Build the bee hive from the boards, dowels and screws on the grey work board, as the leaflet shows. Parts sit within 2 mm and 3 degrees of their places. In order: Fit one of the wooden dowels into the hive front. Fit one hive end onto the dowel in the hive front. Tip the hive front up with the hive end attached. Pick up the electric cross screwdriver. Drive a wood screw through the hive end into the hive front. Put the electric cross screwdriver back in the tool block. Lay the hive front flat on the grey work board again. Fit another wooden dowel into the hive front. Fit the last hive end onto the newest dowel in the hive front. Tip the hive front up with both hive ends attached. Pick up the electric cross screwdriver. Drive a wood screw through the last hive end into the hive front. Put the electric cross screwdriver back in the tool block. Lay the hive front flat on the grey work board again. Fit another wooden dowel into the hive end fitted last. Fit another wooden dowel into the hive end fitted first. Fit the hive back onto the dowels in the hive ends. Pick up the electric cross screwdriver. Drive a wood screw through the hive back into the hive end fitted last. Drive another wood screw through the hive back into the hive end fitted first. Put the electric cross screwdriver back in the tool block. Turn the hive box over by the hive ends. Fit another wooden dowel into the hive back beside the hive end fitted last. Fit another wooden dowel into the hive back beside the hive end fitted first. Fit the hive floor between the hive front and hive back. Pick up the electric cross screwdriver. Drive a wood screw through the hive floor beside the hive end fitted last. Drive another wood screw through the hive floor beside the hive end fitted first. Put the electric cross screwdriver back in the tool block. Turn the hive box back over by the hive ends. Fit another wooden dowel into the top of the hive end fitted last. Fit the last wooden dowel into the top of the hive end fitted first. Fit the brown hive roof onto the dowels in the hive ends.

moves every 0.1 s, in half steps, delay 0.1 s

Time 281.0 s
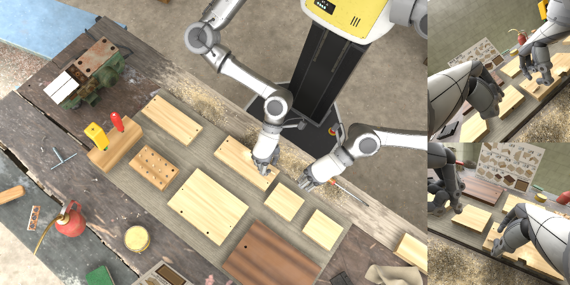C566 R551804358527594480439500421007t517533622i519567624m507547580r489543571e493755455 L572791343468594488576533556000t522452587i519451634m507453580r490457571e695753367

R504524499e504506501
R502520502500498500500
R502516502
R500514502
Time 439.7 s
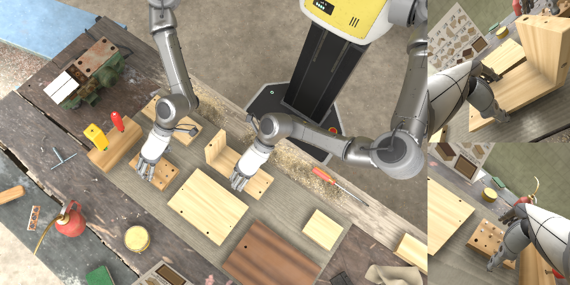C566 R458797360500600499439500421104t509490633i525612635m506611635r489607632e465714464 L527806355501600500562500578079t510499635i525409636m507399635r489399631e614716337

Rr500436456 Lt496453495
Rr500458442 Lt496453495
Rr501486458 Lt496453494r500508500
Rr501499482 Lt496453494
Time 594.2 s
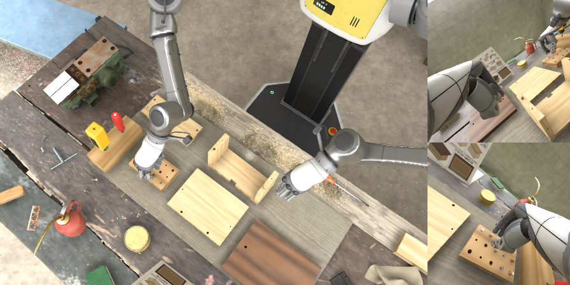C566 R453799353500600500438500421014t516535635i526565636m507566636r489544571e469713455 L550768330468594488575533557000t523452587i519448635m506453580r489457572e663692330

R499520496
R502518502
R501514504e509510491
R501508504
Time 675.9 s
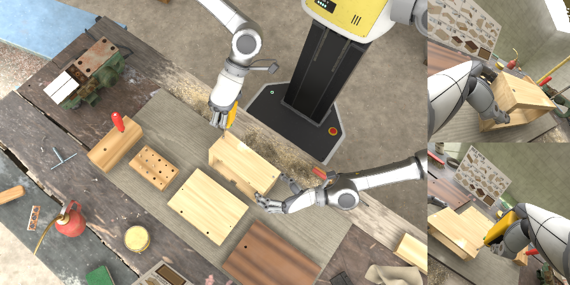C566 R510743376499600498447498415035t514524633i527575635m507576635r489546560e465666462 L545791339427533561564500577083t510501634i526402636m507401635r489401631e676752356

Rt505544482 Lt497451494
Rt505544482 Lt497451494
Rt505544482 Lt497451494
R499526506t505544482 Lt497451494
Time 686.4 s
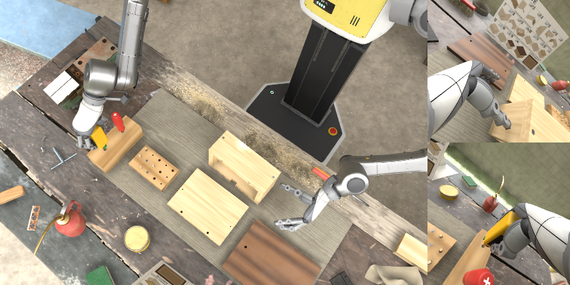C566 R411776372500600499443499418035t514525633i527576635m507576635r489546560e460690468 L555793324414543527509461591103t509509633i525392636m507388636r489388631e685748356

R504510501t500543482
Rt500543482
Rt500543482
Rt500543482
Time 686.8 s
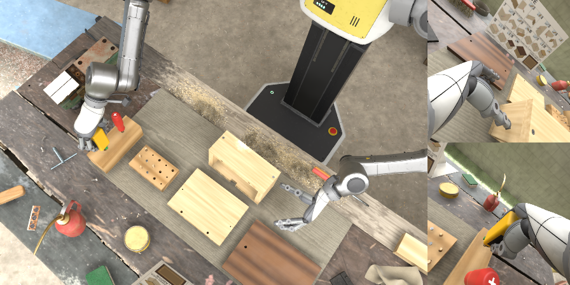C566 R411778372500600499443499418035t514524633i526576635m507576635r489546560e461690467 L555793324414543527509461591103t509509633i525392636m507388636r489388631e685748356

Rt499543482
Rt499543482
Rt499543482
Rt499543483i497477493
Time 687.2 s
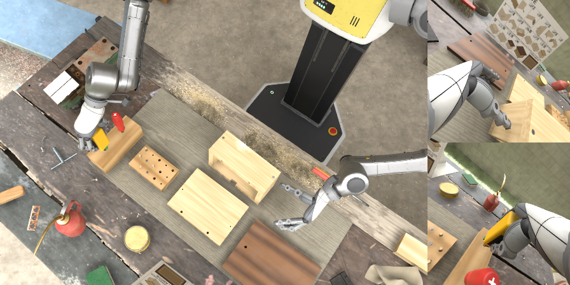C566 R411778372500600499443499418035t514524633i526576635m507576635r489546560e461690467 L555793324414543527509461591103t509509633i525392636m507388636r489388631e685748356

R504496503t500539486i497479494m499481493
Rt498519495i499490498m500491497
Rt500499500i499500500m500499500
Ri500501500m500501500
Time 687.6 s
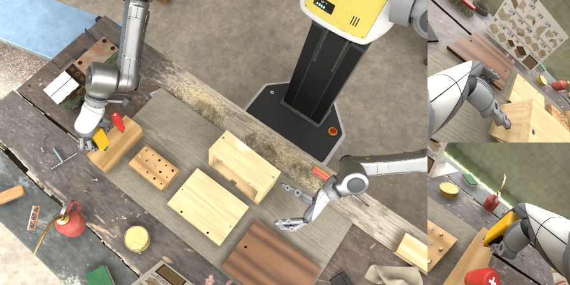C566 R411778372500600499443499418037t514523634i527576636m507577635r489546560e461690468 L555793324414543527509461591103t509509633i525392636m507388636r489388631e685748356

hold
Rt500500499i500501500m500501500
Rt500499500i500501500m500501500
R502498502t499495500i500505500m500505500r500499502
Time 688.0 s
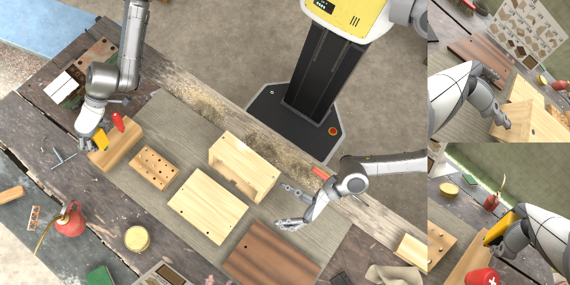C566 R411778372500600498443498418041t514522633i526578636m507579635r489546561e461690468 L555793324414543527509461591103t509509633i525392636m507388636r489388631e685748356

Rt499492500i500508499m500508499r500498505
Rt499491501i499510500m500511500r500499506
Rt499492500i499510500m500510500r500499506
R503498504i499506500r500499506
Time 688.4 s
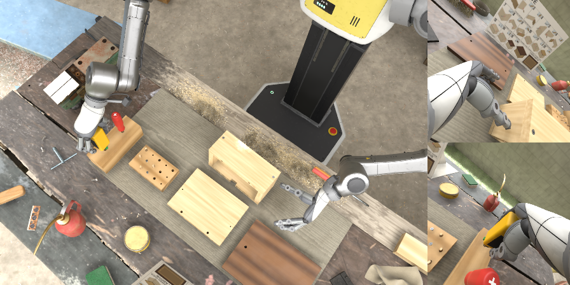C566 R411778372500600498443499418061t512512634i526589636m507590635r489545567e461691468 L555793324414543527509461591103t509509633i525392636m507388636r489388631e685748356

Rm500502500
hold
hold
R502482502
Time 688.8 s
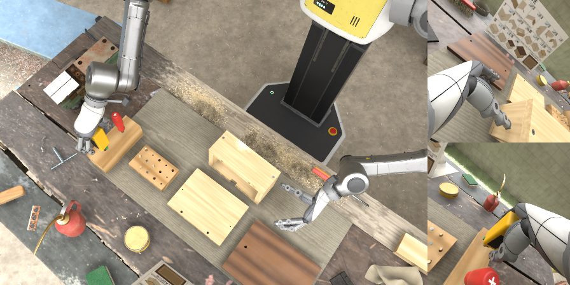C566 R411778372500600498443499418066t512510634i525592635m507592635r489544571e461690468 L555793324414543527509461591103t509509633i525392636m507388636r489388631e685748356

R502460502
R504434503
R504412503
R504398503e501444506
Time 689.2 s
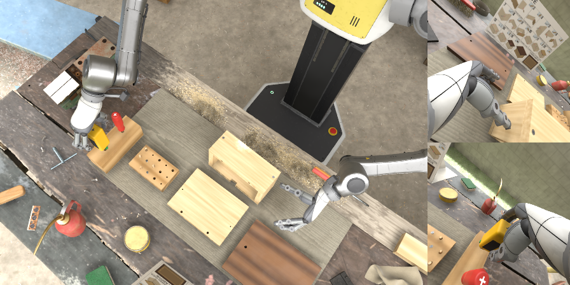C566 R411768372499600498443498418066t512510634i525592635m507592635r489544571e460686470 L555793324414543527509461591103t509509633i525392636m507388636r489388631e685748356

R504398503e505440505
R517426506491502495500
R534462512478508489500
R545488516470510486500
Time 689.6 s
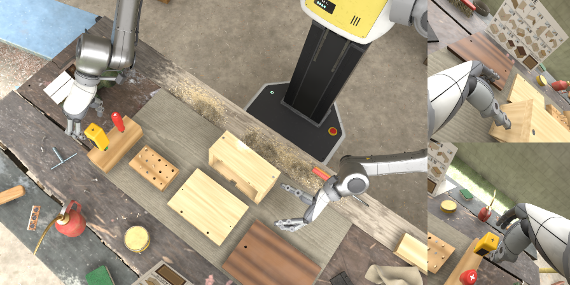C566 R414750373502600493442495419066t512510634i525592635m507592635r489544571e460674475 L555793324414542527509460591103t509509633i525392636m507388636r489388631e685748356

R549498518466510484500
R553502517466510484500
R555504517465510482500
R554506515465510482500
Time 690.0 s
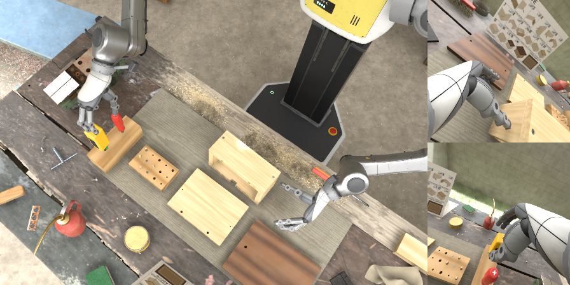C566 R426749375511593466433482428066t512510634i525592635m507592635r489544571e457683495 L555793324414543527509461591103t509509633i525392636m507388636r489388631e685748356

R552506515465510482500
R550506516466512484500
R552506515466512484500
R554506515465510482500
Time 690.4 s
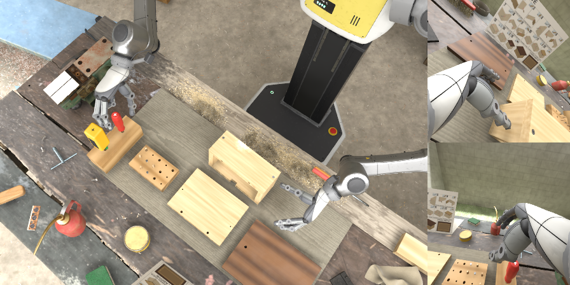C566 R437749377517581443425473440066t512510634i525592635m507592635r489544571e458702509 L555793324414543527509461591103t509509633i525392636m507388636r489388631e685748356

R554506515465510482500
R556506515469512480500
R561506516476512473500
R564504514486512468500
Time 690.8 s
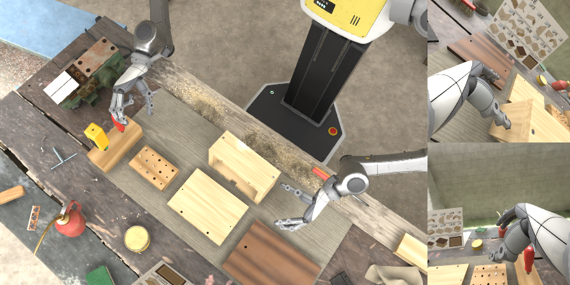C566 R447749379521566428417472451066t512510634i525592635m507592635r489544571e463719516 L555793324414543527509461591103t509509633i525392636m507388636r489388631e685748356

R564504512495510464500e508516511
R562502512501508464500e499494504
R560502512504508465500e498494500
R560508512505508465500
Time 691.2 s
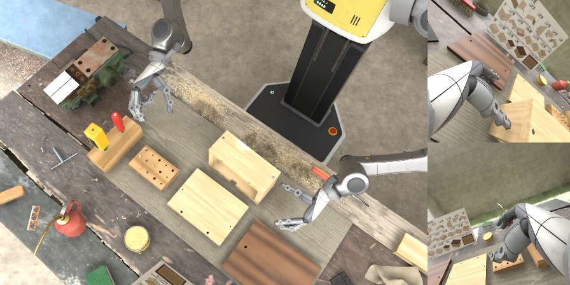C566 R463750382532556424409497459066t512510634i525592635m507592635r489544571e465725519 L555793324414543527509461591103t509509633i525392636m507388636r489388631e685748356

R560516512505508463500
R556542511504508467500
R550574510504506471500
R539592507503504475500e528560498
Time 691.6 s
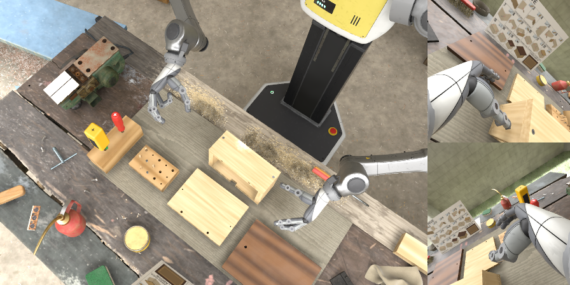C566 R475759384541549423409521465066t512510634i525592635m507592635r489544571e468732520 L555793324414543527509461591103t509509633i525392636m507388636r489388631e685748356

R531600506502504482500
R527604507502504486500
R527604507502504486500
R534594498502502486500e541560489
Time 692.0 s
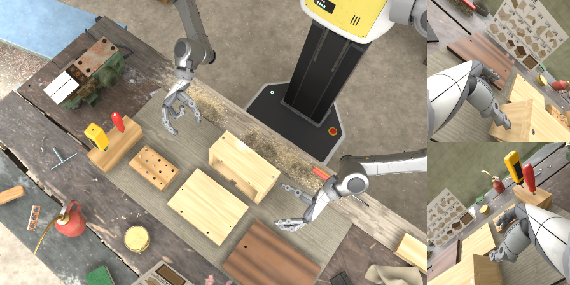C566 R481781385545544423411534468066t512510634i525592635m507592635r489544571e478747520 L555793324414543527509461591103t509509633i525392636m507388636r489388631e685748356

R543578486502502488500e537554477
R540548481e529544474
R530518482e517526478
R517500490e506510485
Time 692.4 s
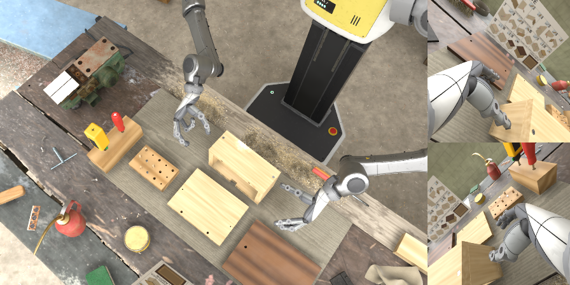C566 R488793382547543423413539469066t512510634i525592635m507592635r489544571e483755517 L555793324414543527509460591103t509509633i525392636m507388636r489388631e685748356

Re501502492
hold
R500498502
hold
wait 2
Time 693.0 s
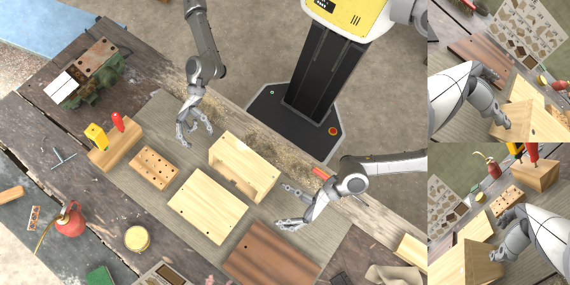C566 R490793380547543423413539469066t512510634i525592635m507592635r489544571e484757515 L555793324414543527509460591103t509509633i525392636m507388636r489388631e685748356

R498500500
hold
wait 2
Lt501493502i501492497m500499499
Lt505466505i502480491m500488498r499494499
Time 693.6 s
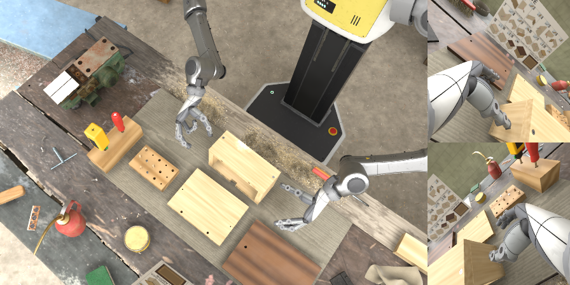C566 R489793380547543423413539469066t512510634i525592635m507592635r489544571e484757515 L555793324414543527509461591102t509508633i525392636m507388636r489388631e685748356

Lt512428497i503461477m499476495r497484494
Lt518403474i504459472m498455481r495469486
Lt516420466i503472478m498463482r494471484
Lm499477485r495473480
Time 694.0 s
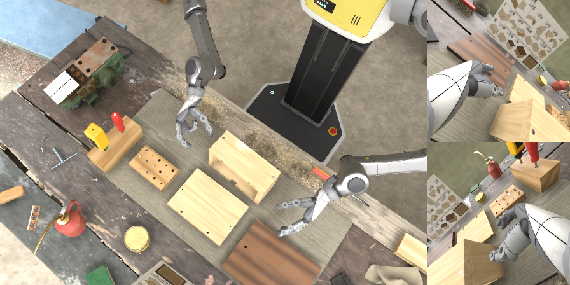C566 R489793380547543423413539469066t512510634i525592635m507592635r489544571e484757515 L555793324414543527509461591058t523427626i528354615m505352625r485364622e685748356

Li500498497m500491491
Lt501497497i498504504m500499498r499492493
Lt499508501i492528520m499530517r500512510
Lt496525496i489564527m499588514r503559524
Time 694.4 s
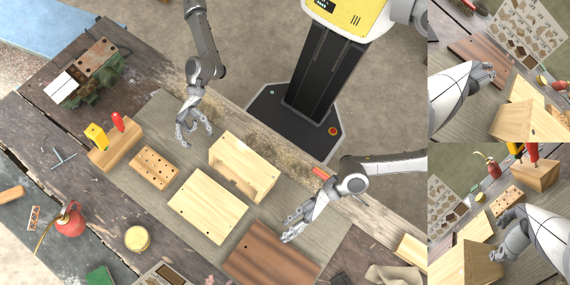C566 R489793380547543423413539469066t512510634i525592635m507592635r489544571e484757515 L555793324414543527509461591032t529400605i526358618m505344619r481347609e685748356

Lt494545486i493584518m501606479r506601498
Lt494544483i498567505m503579449r507593454
Li501536498
Lt499510489
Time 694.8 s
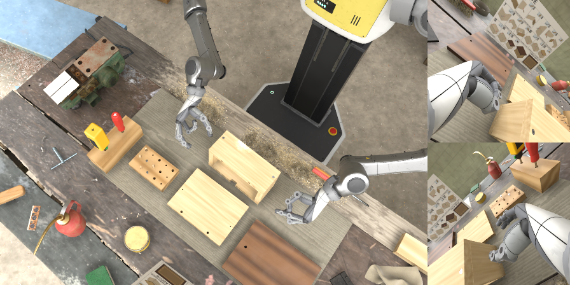C566 R489793380547543423413539469066t512510634i525592635m507592635r489544571e484757515 L555793324414543527509460591000t523448591i518440637m506452586r489456583e685748356

Li500503499m500501494
Lt500503498i501507498r500500495
Rt501506501i501506500m499501500r500500501
Rt505531501i502524496m499515502r500498511
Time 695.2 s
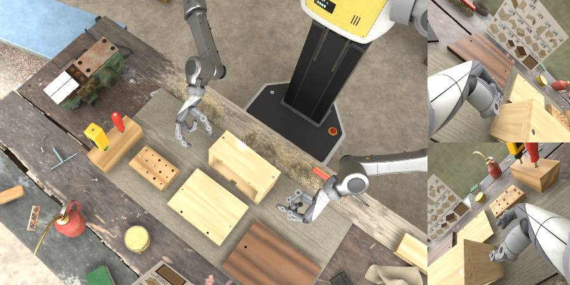C566 R489793380547543423413539469066t512511634i525593635m507592635r489544571e484757515 L555793324414543527509461591000t523452587i519448635m506453581r489457573e685748356

Rt511560492i502542486m499541497r498515543
Rt516580472i502550475m499562482r494565557
Rt514566467i502538475m498549480r492610524
Rt509538474m498531479r494594494
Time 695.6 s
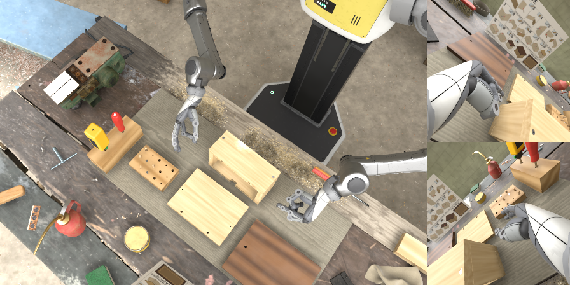C566 R489793380547543423413539469044t527589615i528647613m506652623r483604632e484757515 L555793324414543527509461591000t523452587i519448634m506453581r489457572e685748356

Rt503513489i501508491m499512489r498548478
Rt500501499i498497504m500503498r500510491
Rt499492502i491470524m499474517r501486510
Rt496477498i489433533m500415517r503439519
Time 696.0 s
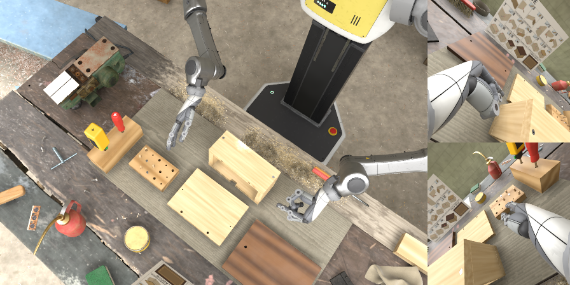C566 R489793380547543423413539469040t530601604i528652609m505662614r481651611e484757515 L555793324414543527509461591000t523452587i519448634m506453581r489457572e685748356

Rt494457487i493412522m502391477r507401490
Rt494453483i498433507m503417453r507412455
Ri502458497m503467455r509455444
Rt500492489i501483496r504490470
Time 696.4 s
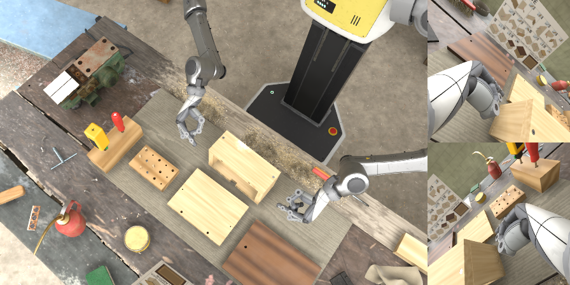C566 R489793380547543423413539469000t523555594i518564638m506549594r490546593e484757515 L555793324414543527509461591000t523452587i519448634m506453581r489457572e685748356

Rt500496497i500492498m500498493r499498492
Rm500500495r500500496 L500498502
R517498488500502498500 L484498514
R540498468 L464498533
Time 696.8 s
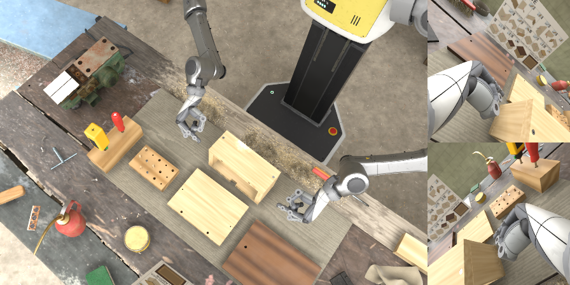C566 R491793379546543422413540470000t522548587i519552634m507547581r489543572e485758514 L553793325414542527509460591000t523452587i519449634m506453581r489457572e684749357

R546498464e515524458 L459498538
R537498471 L468500530
R526496480 L477500523
R522496485 L482498518
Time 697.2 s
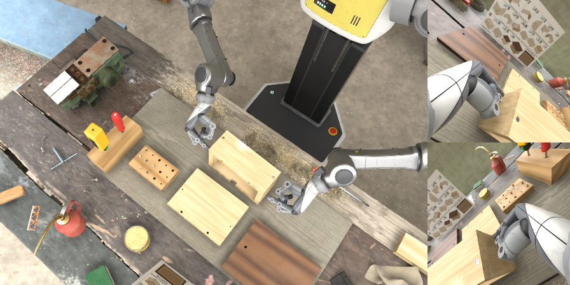C566 R498793372546542422413540470000t522548587i519552634m507547580r489543572e488762507 L546793331414543527509460591000t523452587i519449634m506453581r489457572e678754358

R519498487 L484496516
R519498487 L484496516e484506498
R520494485 L482494516e483504496
R518490486 L484490514e487500494
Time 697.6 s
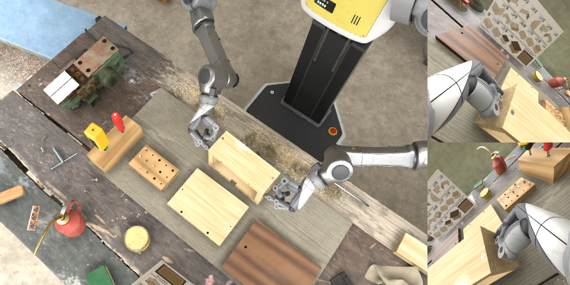C566 R500792372545543422413539471000t522548587i518557636m507547580r489543572e489763505 L545792333413543525507461592000t523452587i518443636m506453581r489457572e676754358

R514486486i501496499 L484486514e487498494
R513482488i502491497 L484480514i501507498e489496491
R511478491i502487496 L486476514e489494489
R509476491i503484496 L488474514i502511497e489492489
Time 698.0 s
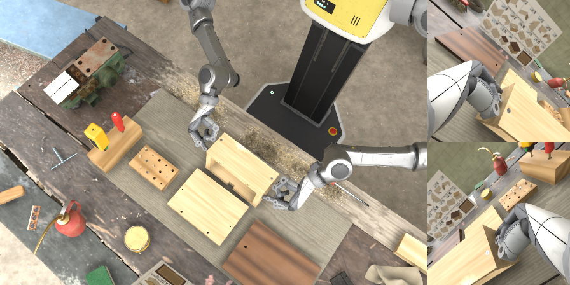C566 R499790370545544422413539472000t522548587i517563637m507547580r489543572e488762504 L544790332414544525507461592000t523452587i517438637m506453581r489457572e676753357

R507474491i503482495 L486474514i502512497e487492490
R505474489i503481494 L483476512i502513497e485494490
R502478486 L482478514i502514496e483496490
R500480484i502486495 L480478515i502515495e481498490
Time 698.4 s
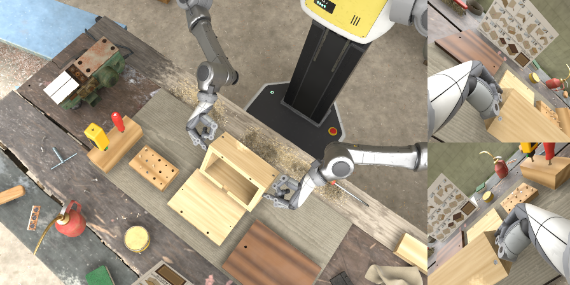C566 R498785370545543422413539472000t522548587i517559636m507547580r489543572e485760504 L543785332414544525507461592000t523452587i517439637m506453581r489457572e676751355

R504484487 L480484515i503516495e481500492
R511490491i503484495 Li503517494e483502494
Ri503483494 Li503519493
R515494492i503481494 Li504521493
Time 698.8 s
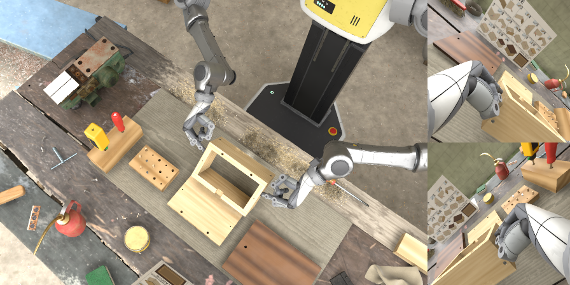C566 R496784369545544422413539472000t522548587i517560637m507547580r489543572e483758503 L542784332414544525507461592000t523452587i517440637m506453581r489457572e675750354

Ri503481493 Li504521493
Ri503480493 Li504521492
R519504491i504479492 L486504516i501522491
R521512491i504478492 L486514518i500521490
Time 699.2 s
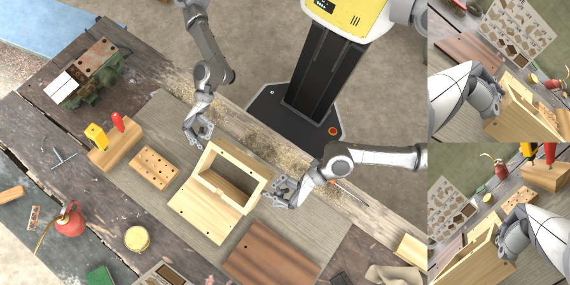C566 R495784369545544422412539472000t522548587i517557636m507547580r489543572e484758503 L542784332414544525507461592000t523452587i520446635m506453581r489457572e675751354

R524512495i504477491 L491514523
R529510502i504477490 L494508531
R533508506i503481492 L493504535
R533506506i503481491e508508499 L493504537
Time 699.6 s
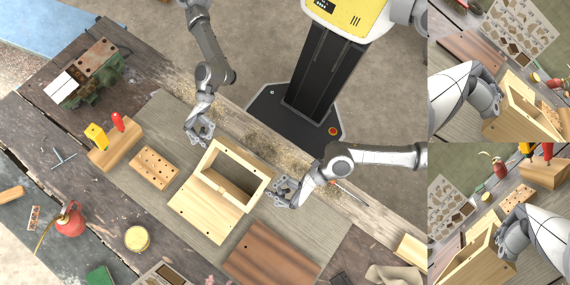C566 R497787372545544422412539472000t522547587i520548633m507547580r489543572e486760506 L545787334414544525507461592000t522452587i519451633m506453581r489457572e677753357

R533504504t500501500i503481491 L493506535
R534506502 L493508535
R534508502i503483492 L495508535
R537508503i503484492 L495508535e495512511
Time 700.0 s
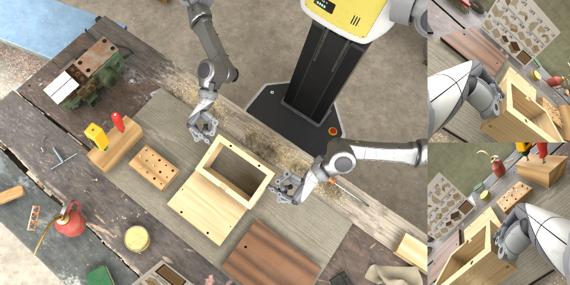C566 R499789375545543422413539472000t522546587i520547633m507547580r489543572e487761509 L547789338414544525507461592000t522452587i519453633m506453581r489457572e680755360

R534510502i503485493 L493510535i503513494e493512511
R534510502i503486493 L492510533e494516513
R534510500i503487494 L490512534i502510495e492518513
R532512500 L492514531i502509496e492518513
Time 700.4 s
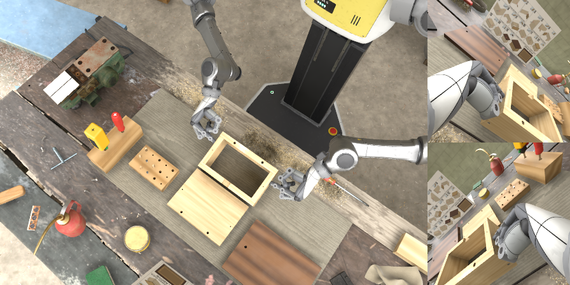C566 R502791378545543422413539472000t522547587i519547633m507547580r489543572e489763511 L549791341414543525507461592000t522453587i519453633m506453581r489457572e682755362

R532514500i503487494 L490514532e492518513
R532514500i502488494 L490514532
R530514500i502488495 L492516529i502510496
R530514498i502488495 L492514529
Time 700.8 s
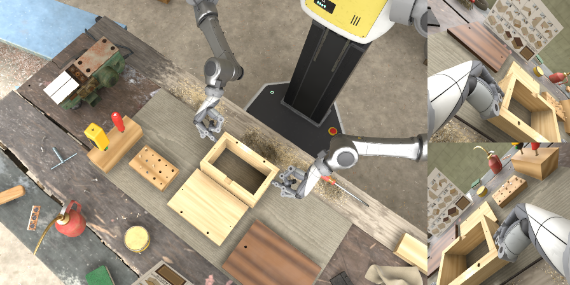C566 R504795381545543422413539472000t522548587i520552635m507547580r489543572e493765515 L552795344414543525507461592000t522453587i519450634m506453581r489457572e684758365

L487508526i502510496
R523502491i500486494 L485504522i501510496
Ri498487494
Ri497488495 Li500509496
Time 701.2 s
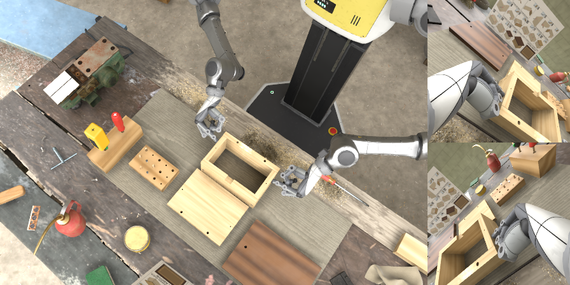C566 R505797382545543422413540472000t522547587i524549634m507547580r489543572e494766516 L552796344413543525507461592000t522453587i520450634m506453581r489457572e684759367

Ri497488494
hold
Ri502489495 Li502510496
Ri500489495
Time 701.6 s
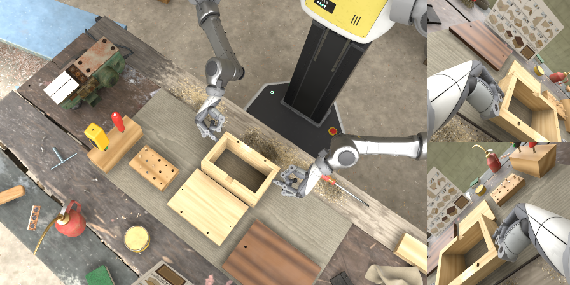C566 R505797382545543422413540472000t522548587i521551634m507547580r489543572e494766516 L552796344413543525507461592000t522453587i519451633m506453581r489457572e684759367

Ri499488494 Li501509496
Li500507497
L482502518i501508496
R515504494i503487494 L490502513i500505498
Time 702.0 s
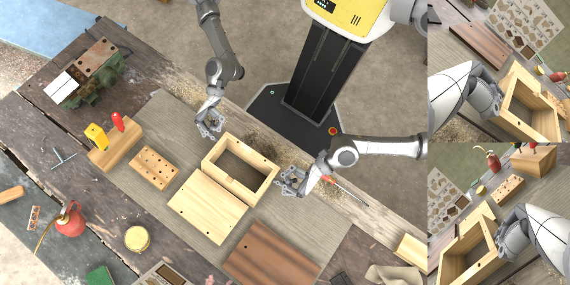C566 R505796382545543421412539472000t523548587i519552634m507547580r489543572e494766515 L552796344413543525507461592000t522453587i519451633m506453581r489457572e684759367

R506502501 L497502506
R495502509 L508500497i500504498
R484496518i502490495e484482514 L521498487i499502499
R469488528i500498499e473470526 L535490477i499499500
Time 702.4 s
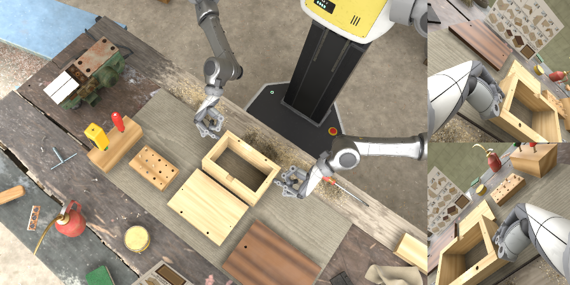C566 R503797384546542422413540470000t522548587i521540629m507547580r489543572e492764518 L554796343413542527509461591000t522453587i519454633m506453581r489457572e687758366

R462478533i498507504e470464530 L543480472i499495502
R464472531i498509505e471462528 L537470473i499495502
R473470524 L527468478
R485480512i499504501 L517480490
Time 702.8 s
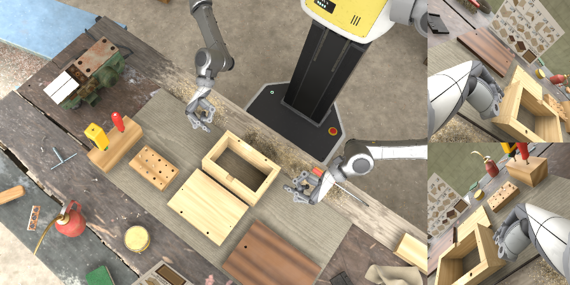C566 R496791390546542422413540470000t522548587i519549634m507547580r489543572e487757524 L562791337413543527509461591000t522453587i519449634m506453581r489457572e693750363

L506492499
R500498502
R500498502
hold
Rt500501507i499511503m500500504
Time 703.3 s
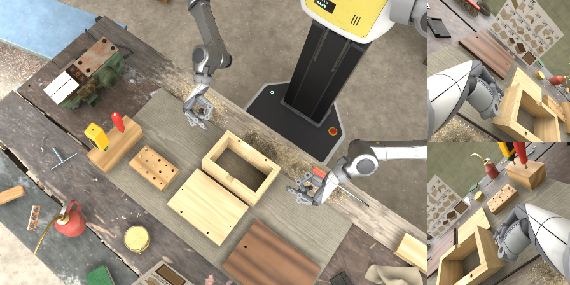C566 R495790390546542422413540470000t522547587i519549634m507547580r489543572e486756524 L563790337414543527509461591000t522452587i519448634m506453581r489457572e694749363

Rt496494529i499529506m499505524
Rt491470546i502545505m498523545
Rt488446538i504548501m498557548
Rt490451519i506537496m498559531
